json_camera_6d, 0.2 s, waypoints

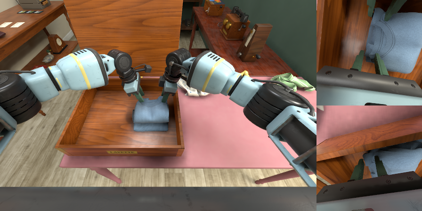R 27 -41 630, -22 60 77, 1 79 -61, 30. L -81 -42 629, 29 58 76, 1 79 -61, 30. Base. Head 0 52. Camera 537, 0 -62 -79
{"right": {"position": [0.027, -0.041, 0.630], "rotation": [0.975, 0.131, 0.177, 0.005, 0.789, -0.614], "gripper": 0.030}, "left": {"position": [-0.081, -0.042, 0.629], "rotation": [0.957, -0.186, -0.221, 0.012, 0.791, -0.611], "gripper": 0.030}, "base": [0.000, 0.000, 0.000], "head": [0.000, 0.908]}

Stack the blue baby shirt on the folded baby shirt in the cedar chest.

{"right": {"position": [0.027, -0.057, 0.613], "rotation": [0.975, 0.131, 0.178, 0.006, 0.790, -0.613], "gripper": 0.030}, "left": {"position": [-0.081, -0.058, 0.612], "rotation": [0.957, -0.185, -0.221, 0.012, 0.791, -0.612], "gripper": 0.030}, "base": [0.000, 0.000, 0.000], "head": [-0.001, 0.908]}
